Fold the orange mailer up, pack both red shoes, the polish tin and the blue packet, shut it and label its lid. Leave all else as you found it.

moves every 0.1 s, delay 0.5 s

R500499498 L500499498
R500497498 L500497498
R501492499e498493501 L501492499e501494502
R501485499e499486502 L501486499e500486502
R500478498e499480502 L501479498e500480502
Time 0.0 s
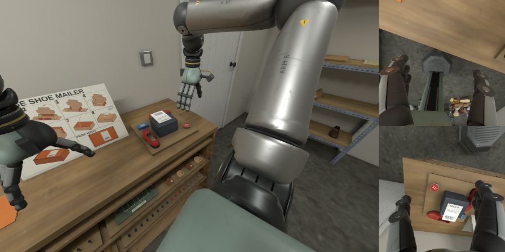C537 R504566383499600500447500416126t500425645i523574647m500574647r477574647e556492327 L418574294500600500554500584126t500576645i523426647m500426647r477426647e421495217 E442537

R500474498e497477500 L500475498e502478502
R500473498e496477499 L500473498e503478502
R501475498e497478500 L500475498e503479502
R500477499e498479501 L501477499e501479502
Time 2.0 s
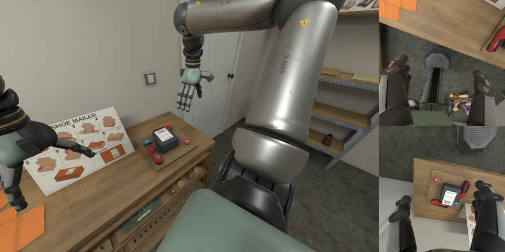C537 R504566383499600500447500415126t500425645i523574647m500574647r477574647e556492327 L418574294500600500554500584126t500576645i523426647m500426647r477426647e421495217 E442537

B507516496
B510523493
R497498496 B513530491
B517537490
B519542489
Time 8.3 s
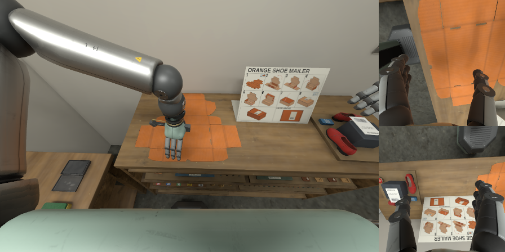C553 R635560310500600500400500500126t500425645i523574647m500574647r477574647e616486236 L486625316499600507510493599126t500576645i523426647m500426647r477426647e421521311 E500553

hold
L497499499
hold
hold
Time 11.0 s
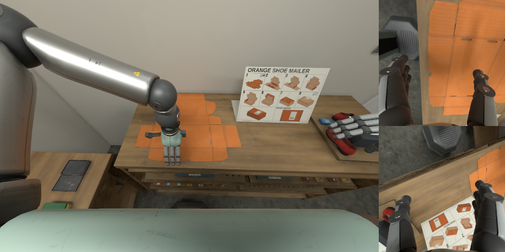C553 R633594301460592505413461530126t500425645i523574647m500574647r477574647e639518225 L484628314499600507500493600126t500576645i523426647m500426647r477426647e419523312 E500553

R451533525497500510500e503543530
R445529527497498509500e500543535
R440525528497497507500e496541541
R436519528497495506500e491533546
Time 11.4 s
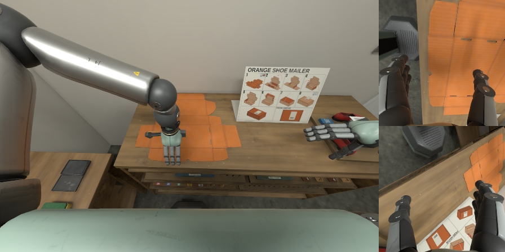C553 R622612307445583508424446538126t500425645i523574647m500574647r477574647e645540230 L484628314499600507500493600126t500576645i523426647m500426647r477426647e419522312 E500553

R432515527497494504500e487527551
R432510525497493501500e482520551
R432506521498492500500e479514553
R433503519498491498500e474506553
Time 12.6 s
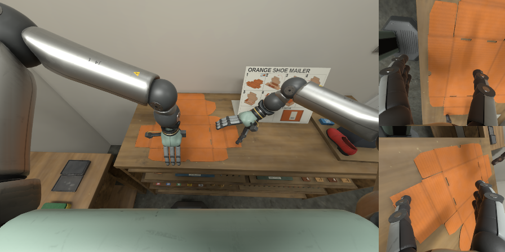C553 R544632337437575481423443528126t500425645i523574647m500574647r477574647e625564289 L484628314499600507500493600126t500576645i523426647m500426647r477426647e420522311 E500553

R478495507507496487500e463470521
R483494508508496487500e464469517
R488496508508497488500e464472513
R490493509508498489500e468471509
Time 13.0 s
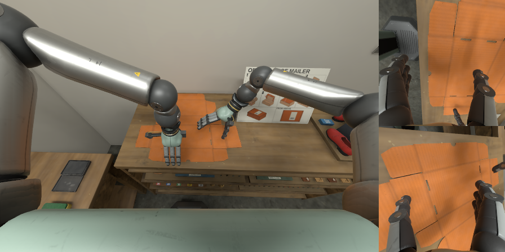C553 R526632340453586479412456516126t500425645i523574647m500574647r477574647e608554304 L484629314499600507500493600126t500576645i523426647m500426647r477426647e420523311 E500553

R493494509508498489500e469475507
R496494509508498489500e470478505
R498493509508499491500e475480502
R499493509507500492500e477482501
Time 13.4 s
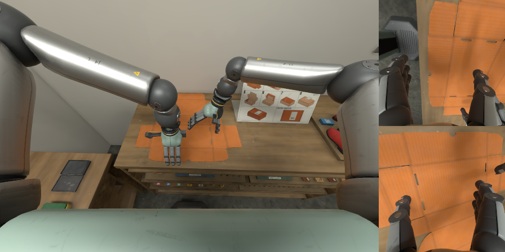C553 R517630344472595486404473506126t500425645i523574647m500574647r477574647e593540312 L484628314499600507500493600126t500576645i523426647m500426647r477426647e420522311 E500553

R500494507506500493500e481485500
R500494506505499495500e484488500
R500495505504499496500e487491500
R501496503503500497500e490494500
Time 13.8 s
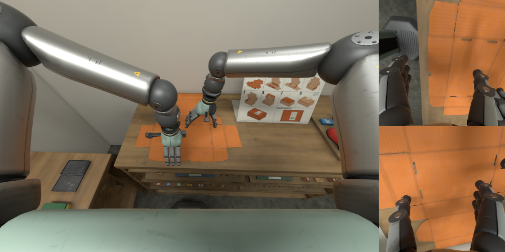C553 R515628349488599496401489501126t500425645i523574647m500574647r477574647e582530313 L484628314499600507500493600126t500576645i523426647m500426647r477426647e420522311 E500553

R501498501502500498500
hold
R500499499
hold
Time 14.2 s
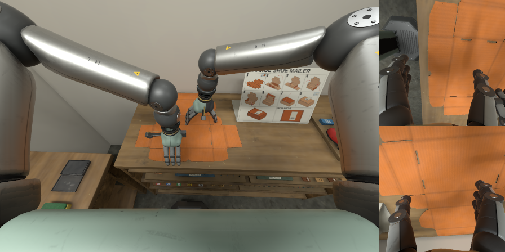C553 R515626352498600504400498500126t500425645i523574647m500574647r477574647e575524313 L484628314500600507500493600126t500576645i523426647m500426647r477426647e420522311 E500553

hold
hold
hold
hold
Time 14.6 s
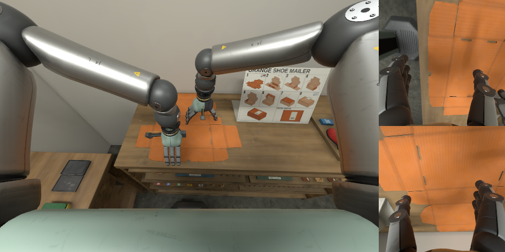C553 R515625353500600507400500500126t500425645i523574647m500574647r477574647e574523313 L484628314500600507500493600126t500576645i523426647m500426647r477426647e420522311 E500553

R500498498
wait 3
Lt500511494i500501499m500501499r500501499
Lt500516490i500513504m500513504r500513504
Lt500517489i500515505m500515505r500515505
Li500515504m500515504r500515504
Li500516503m500516503r500516503
Li500516502m500516502r500516502
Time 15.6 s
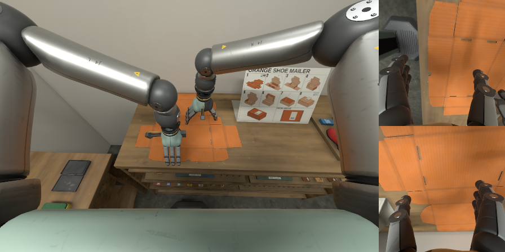C553 R515625353500600507400500500126t500425645i523574647m500574647r477574647e574523313 L484628314500600507500493600126t500577644i523426647m500426647r477426647e420522311 E500553

Li500516502m500516502r500516502
Li500516501m500516501r500516501
Li500516500m500516500r500516500
Lt500501499i500516499m500516499r500516499
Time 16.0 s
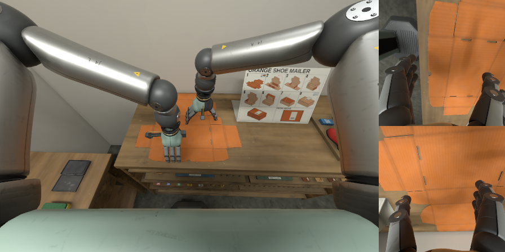C553 R515625353500600507400500500126t500425645i523574647m500574647r477574647e574523313 L484628314500600507500493600126t500593634i523443651m500443651r477443651e420522311 E500553

Li500515498m500515498r500515498
Lt500501500i500515497m500515497r500515497
Lt500500501i500515497m500515497r500515497
Lt500500501i500515496m500515496r500515496
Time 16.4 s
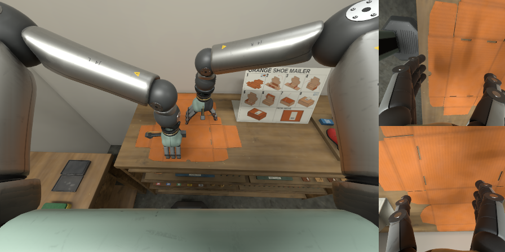C553 R515625353500600507400500500126t500425645i523574647m500574647r477574647e574523313 L484628314500600507500493600114t500594633i523463653m500463653r477463653e420522311 E500553

L501499499t500503498i500514495m500514495r500514495
Li500514495m500514495r500514495
L501499499t500502498i500511495m500511495r500511495
Li500508495m500508495r500508495
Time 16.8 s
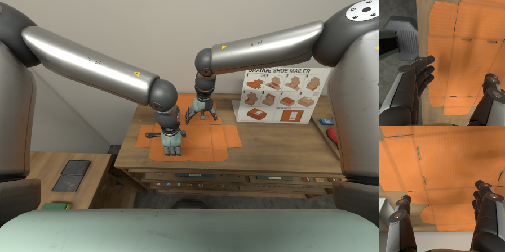C553 R515625353500600507400500500126t500425645i523574647m500574647r477574647e574523313 L484628314500600507500493600097t500596633i523481650m500481650r477481650e420522311 E500553

Li500505496m500505496r500505496
Lt500501499i500504496m500504496r500504496
R499509503 Li500504496m500504496r500504496
R497525512 Li500504496m500504496r500504496
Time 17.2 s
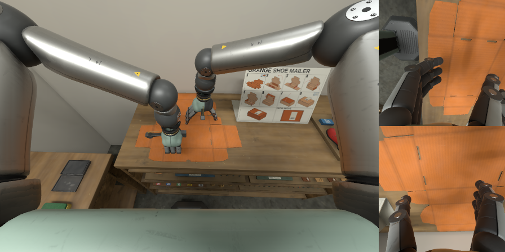C553 R515625353500600507400500500126t500425645i523574647m500574647r477574647e574523313 L485628314500600507500493600083t500598631i523497645m500497645r477497645e421522311 E500553

R496536519 L500500499i500503496m500503496r500503496
R496539521 Li500503496m500503496r500503496
R497533516
R498523506
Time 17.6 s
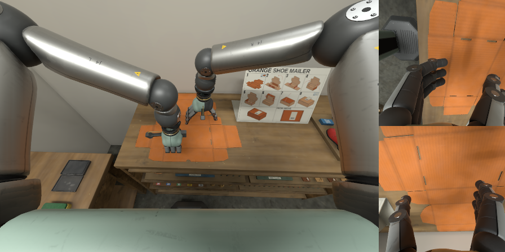C553 R515626354500600507400500500126t500425645i523574647m500574647r477574647e573524314 L485628314499600507500493600078t500598631i523503639m500503639r477503639e421522311 E500553

R499516499e494510502
R501515498
R501514494 L501502491
R500514485 L501508478501500500500
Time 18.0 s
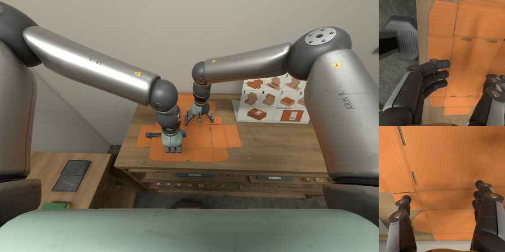C553 R513642362500600506400500500126t500425645i523574647m500574647r477574647e566535317 L485628314500600507500493600074t500599630i523507635m500507635r477507635e421522311 E500553

R500513477i500498501 L501512468502500500500
R501513473i500496502 L502512464503500500500
R502512472t500502501i500494503 L503511463503500500500
R503512472i500492503m500498501 L503511464502500500500e526506506
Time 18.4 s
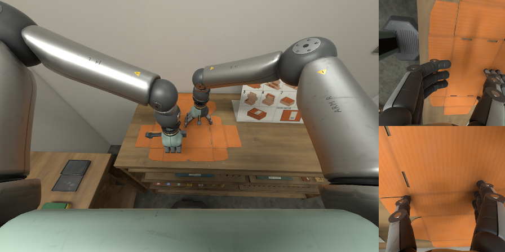C553 R513646363498600507400498500126t500424645i523576646m500575646r477574647e566538319 L485628313499600507500493600074t500599630i523507634m500507634r477507634e421522312 E500553

R502512472i500492504 L503516467502500500500e531509507
R502512472t500505502i500489504 L502522472502500500500
R502512472t500506503i500488505m500495502 L501528479502500500500
R502512472t500507503i500487505e498503501 L501533491502500500500
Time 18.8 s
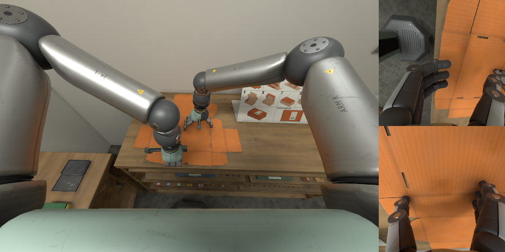C553 R513646355498600508400498501126t500422644i523579645m500575646r477574647e570537318 L486634298499599511500489599074t500599630i523507634m500507634r477507634e429525314 E500553

R502511476t500508504i500486506m500494503 L500528498502500500500
Rt500509504i500485506 L499513500
Rt500510504i500483506m500493502
Rt500511504i500482506m500493502
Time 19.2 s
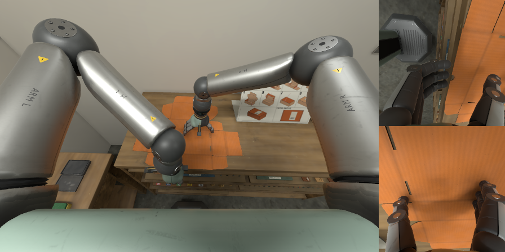C553 R512646347498600508400498501126t500420643i523580644m500577645r477574646e573537317 L486644286499599514500486599074t500599630i523507634m500507634r477507634e443533318 E500553

Rt500511505i500481507m500492503
Rt500512505i500480507r500499500 L497502499
Rt500513505m500492503 L492506498
Rt500514505i500479507 L491506504
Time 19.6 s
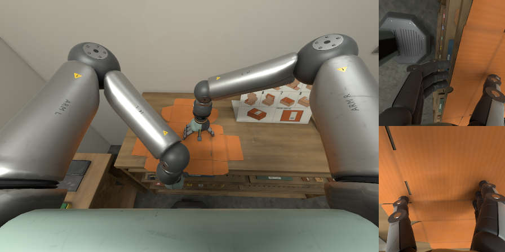C553 R512647342498600508400498501126t500420643i523579644m500576646r477574646e574536317 L486651286499599516500484599074t500599630i523507634m500507634r477507634e446540319 E500553

Rt500515506i500478508m500491503 L496502515
Rt500515506i500477508 L499498517
R503512492t500516506i500476508 L501494509
Rt500516506i500475507m500491503 L501490503500502500500
R503512492t500517506i500474507 L500488501500504500500
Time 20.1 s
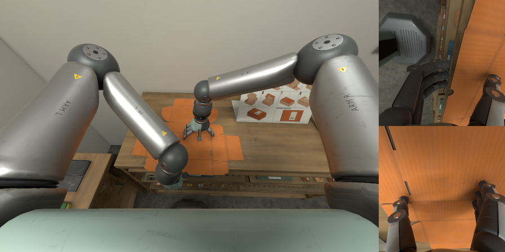C553 R512647342498600508400498501126t500421643i523579644m500576646r477574646e574536317 L484653286499599516500484599074t500599630i523507634m500507634r477507634e443542319 E500553

Rt500518506i500473507 L500488501500504500500m500501500
Rm500491503 L501487502i500502499r500501499
Rt500518506i500472507 L501486504500501500500i500504499m500503499r500502499
Rt500518506i500472508m500492503 L501485505i500505497m500504497r500503498
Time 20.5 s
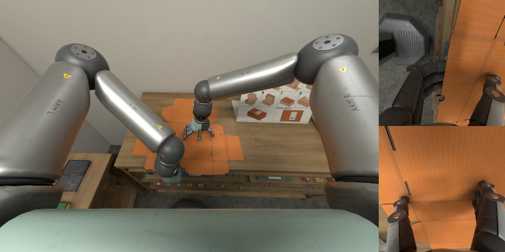C553 R512646342498600508400498501126t500421643i523578645m500575646r477574646e574536317 L484652291500599516500484599074t500599630i523507635m500507634r477507634e439539319 E500553

Ri500471508 L501484506i500507496m500506496r500505497
Rt500518506i500470508m500493503 L501484509e490484495
L501484512e488484494
Rt500519506i500469508 L501484514e486486494
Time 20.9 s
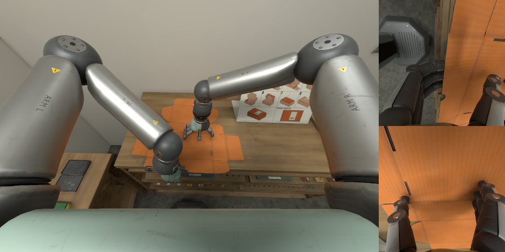C553 R512646342498600507400498501126t500423644i523578645m500573646r477574646e574536317 L484647292500599516504484599075t500599630i523505636m500506636r477506635e436535318 E500553

Rt500519507i500468509m500494503 L501486517e485488495
L501487521i500498500m500498500r500499500
Ri500467508 L502489522i500497499m500497500r500498500
Rt500519506m500495502 L502493524i500496499r500497500
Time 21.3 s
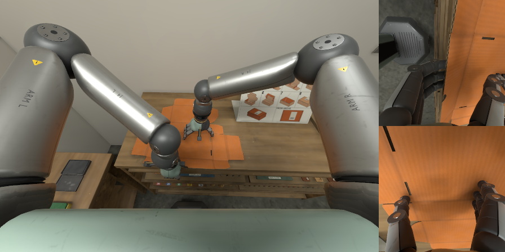C553 R512646342498600507400498501126t500423644i523577645m500573647r477574646e574536317 L484641295500599516505484599073t500599630i523508635m500508635r477508635e432529316 E500553

Rm500495501 L501497526i500499498m500500498r500499498
Ri500468507 L501502526i500503496m500503496r500503496
Rm500496501 L501507523i500507496m500507495r500507495
L501511520
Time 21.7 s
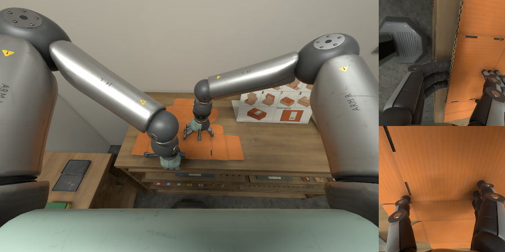C553 R512646342498600507400498501126t500424645i523575646m500573648r477574646e574535317 L484636302500599515505485599075t500599630i523506636m500506635r477507635e427525314 E500553

Rt500517505m500497501 L501512516
Rm500498500 L501510512
L501509508i500498504m500499503r500499503
L500509507r500499503
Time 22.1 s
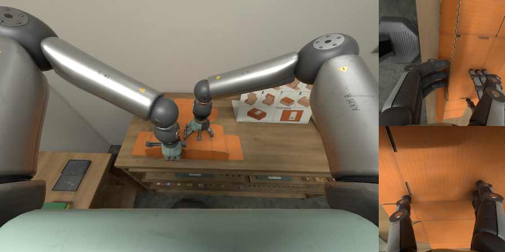C553 R512646342498600507400498501126t500425645i523575647m500572648r477574646e574535317 L485636312500599515505485599077t500599630i523504634m500504635r477504635e424526314 E500553

Rt500516505m500499500 L500509507r500500503
Ri500468506 L500509506i500495505m500498504r500500503
Rm500501500 L500509506i500494505m500497504
Ri500468506 Li500493506m500496504r500499503
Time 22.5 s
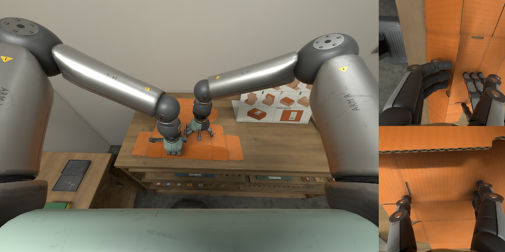C553 R512646342498600507400498501126t500425645i523575647m500572647r477574646e574536317 L485640318501599515505484599073t500599630i523509631m500508632r477508632e424530315 E500553

Rt500515504m500501500
Rm500501500
Rt500514504
Rm500502500
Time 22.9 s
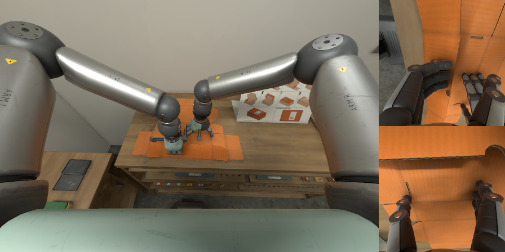C553 R512646343498600507400498501126t500426646i523574647m500571647r477574646e574536318 L485641320501599516505484598073t500599630i523509633m500508633r477508633e424531316 E500553

Rt500514505i500468507
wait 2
Rt500514505
Rt500513505
hold
Rm500500499
Rt500513504
hold
Rt500512504
hold
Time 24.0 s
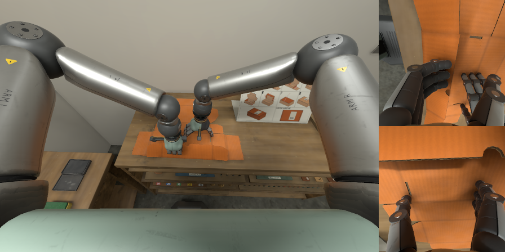C553 R512646343498600507400498501126t500425646i523574647m500574647r477574646e574536318 L485641320501599517506483598073t500599630i523508633m500508633r477507634e424531316 E500553

Rt500512504
Ri500469507
hold
hold
Rt500511503
hold
hold
Rt500511504
R504514494500499497500
hold
Ri500470507
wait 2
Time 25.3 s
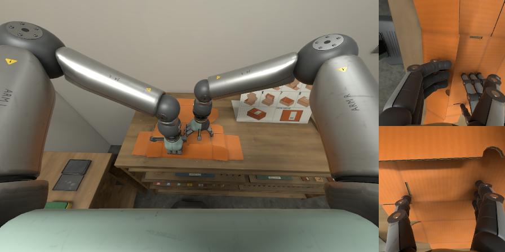C553 R512646343498600507400497501126t500425645i523573647m500574646r477574646e574536318 L485641320501599517506483598073t500599630i523508633m500508633r477507634e424530316 E500553

hold
hold
Rt500510504i500471507
hold
hold
Rt500510504
hold
hold
Ri500472506
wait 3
Rt500509503i500473506 L500508503
L500504501e504498500
L500499498e503495499
L500494493i500499501m500499501r500500501
Ri500474506 L500490487
L499488478498499500500i500503497m500501499r500499499
L499488471m500501499
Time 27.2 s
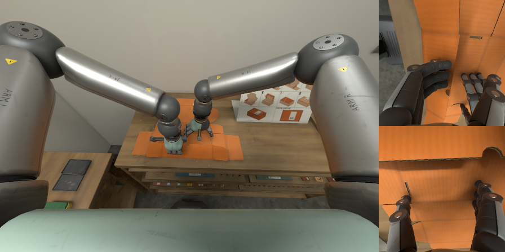C553 R512646343497600507400497501126t500425645i523573647m500574646r477574646e574536318 L485640320501599517505483598074t500599630i523508634m500507634r477507634e424529316 E500553

L499493467497500501500i500501499r500498498
L499499468495500501500r500499499
Rt500508503 L500501480r500500501
Ri500475505 L500500493
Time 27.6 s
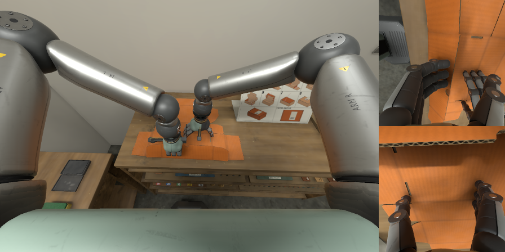C553 R512646342498600507400497501126t500425645i523573647m500574646r477574646e574535317 L485636313501599515505485599075t500599630i523506635m500506635r477507635e424526314 E500553

Lr500501501
hold
Ri500475506
hold
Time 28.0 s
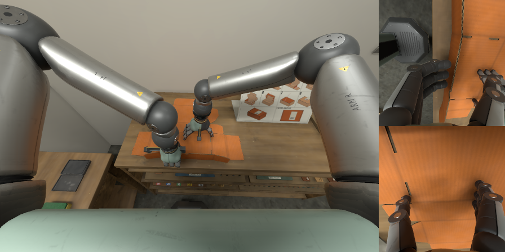C553 R512646342498600507400497501126t500425645i523573647m500574646r477574646e574535317 L484634301500599511504489599074t500599630i523507634m500507635r477506633e426525314 E500553

L501501500
L502501500
Ri500476506
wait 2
Ri500476506 L499482500t500474515i500467513m500468512r500468512
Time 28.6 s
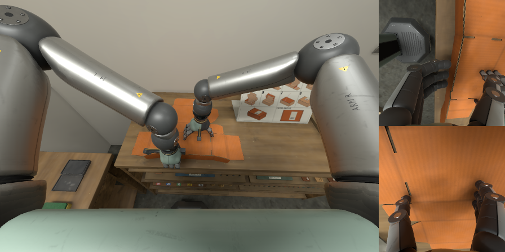C553 R512646342498600507400498501126t500425645i523573646m500574646r477574646e574535317 L484634301500599511504489599074t500599630i523507634m500507635r477507634e426525314 E500553

Ri500476507 L497465504500502499500t500470515e483474486
L492461520498510498500t500470512i500472509e465475480
Rt500507503 L487467538496519497500t500479505i500488502e452487478
L484475549496527494500t500485501e450499478
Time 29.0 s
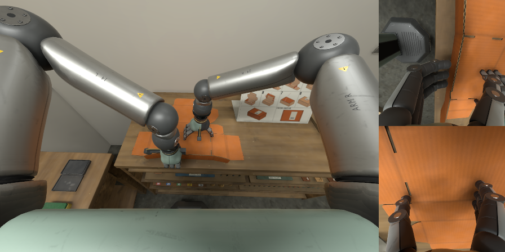C553 R512646342498600507400498501126t500425645i523573646m500574646r477574646e574535317 L485634301500599511504489599074t500599630i523507634m500507635r477507634e426525314 E500553

L484484549496532492500t500487500
Ri500477506 L484492551498536491500t500488500
R504513495 L483499552499538490500t500488500
R504506495 L481503551501538489500t500488500e489510498
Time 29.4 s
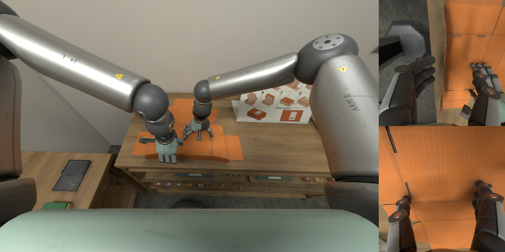C553 R512646342498600507400498501126t500425645i523574647m500574646r477574646e574536318 L481619310504600508519491598075t500569645i523476646m500476646r477476646e412516307 E500553

R503497493 L480504552502537488500t500487500e497508502
R497492483502500497500 L479505551504536487500t500487500e505508507
R491492472503501498500t500501500i500485503 L478505550506535486500t500488500
R485493466504501498500t500496498i500495501 L476506551507535484500t500488500e518516517
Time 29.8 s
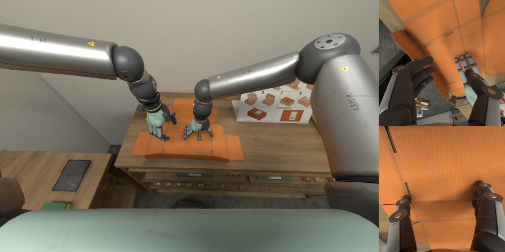C553 R512646342498600507400497501126t500425645i523573647m500574646r477574646e574535317 L474615332519598497564490576062t500554645i523475646m500475647r477475646e398520301 E500553

R484494467504501499500t500494497i500514496 L477510550508533484500t500488500e529521523
R484497470503502499500i500520495 L479518547509531484500t500499500i500501500m500501500
R485501473502502500500i500518495 L484525542509528485500t500493498i500505499m500504499r500504499
R488504477502501500500 L489530535508523487500t500498500i500500501m500499500r500499500
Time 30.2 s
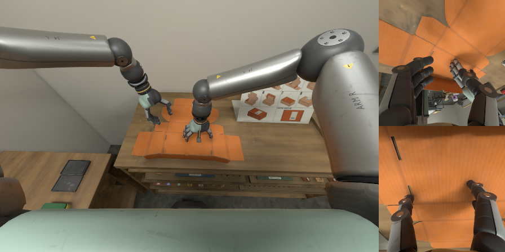C553 R510643335499600508400499502126t500431648i523553652m500574646r477574646e573533316 L465617354534593487590471532048t500541645i523475646m500475647r477475646e399523302 E500553

R495507488t500499500i500505498 L496534528506514492500t500495500i500499500m500499500
R500510495i500502499e493505501 L500538525504507496500t500499500i500498500r500499500
R501511499e498507502 L503530517503503498500t500493499i500503499m500503500r500503500
R501512499e498510502 L503515506t500498500i500499500m500499500r500499500
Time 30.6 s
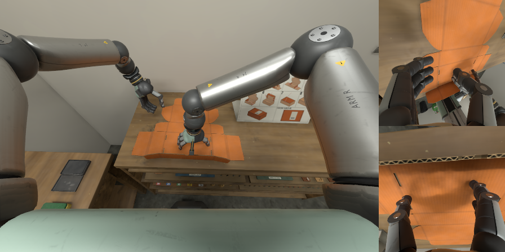C553 R503642322501599513400500505126t500425645i523569648m500574646r477574646e566532317 L456624374548585478585449485040t500533645i523476646m500476646r477475646e414534312 E500553

R501514498 Lt500496500i500501500m500501500r500501500
Lt500500501i500498500m500498500r500498500
hold
Ri500497501
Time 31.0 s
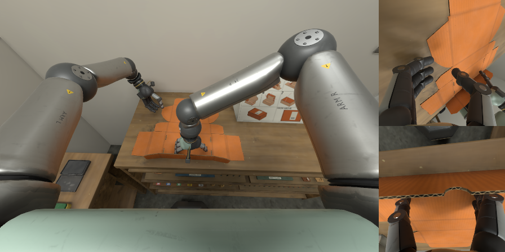C553 R502645319500599514400499505126t500424645i523575646m500574646r477574646e563534317 L455639385551582475577443470036t500529645i523476646m500476646r477476646e428556318 E500553

Ri500497502
Rt500502501i500497502
Ri500496502
Ri500496502 L498499498
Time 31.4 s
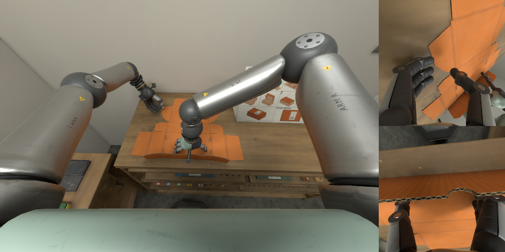C553 R501646320498599514400497505126t500423644i523576645m500574646r477574646e564535318 L455639386551582476577443470034t500527645i523475646m500475646r477475646e428557319 E500553

Rt500503501
hold
hold
Rt500504502i500495503 L501507498
L502514498
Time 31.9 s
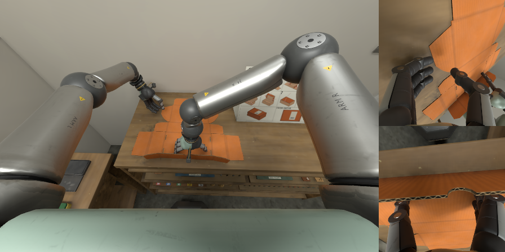C553 R501646320497599513400497504126t500423644i523575646m500574646r477574646e564535318 L454639386551582476577443470035t500527645i523475646m500475646r477475646e428557319 E500553

L502512499
Rt500505502 L503506499
R500512498i500494502 L507503498
L509503497i500497502m500498501r500499501
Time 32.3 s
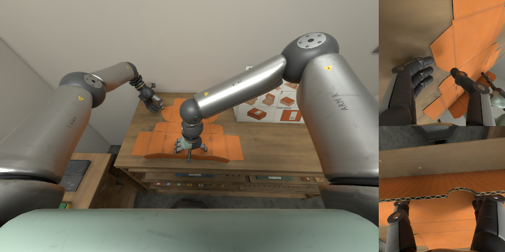C553 R501646320498599513400497505126t500423644i523575646m500574646r477574646e565535318 L454641386551582476577443470035t500527645i523475646m500475646r477475646e428558319 E500553

L508503498i500496502m500497501
L508502498
Rt500506502i500494502 L507499497499501499500i500496502m500497501r500499501e507505500
Rt500506503i500493503 L506496497
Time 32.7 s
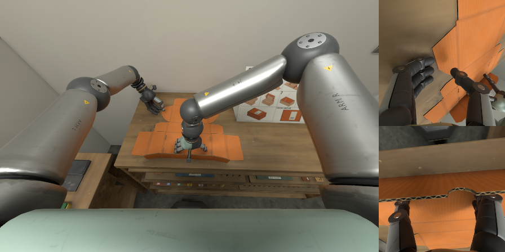C553 R501646320497599513400497505126t500423644i523575647m500574646r477574646e565535318 L456643387551583476577444470033t500527645i523477645m500476646r477475646e430560319 E500553

Rt500507503 L504495498501501499500m500499500
Ri500493503 L502495497504501499500m500501500r500501500
Rt500507503 L501495496509501499500i500504500
Rt500507503 L501495495514501499500i500506499
